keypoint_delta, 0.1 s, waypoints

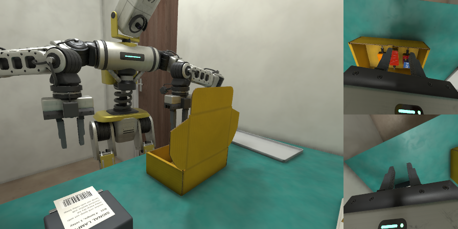R -262 184 451, 1 100 1, 81 -1 58, 30. L 33 191 659, 0 100 0, 80 0 60, 42. Base. Camera 1129, 1 22 98, 100 -3 0

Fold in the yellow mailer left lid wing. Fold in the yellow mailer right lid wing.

R499500500501501498501501497 L500500499500501500500501500 B489499518
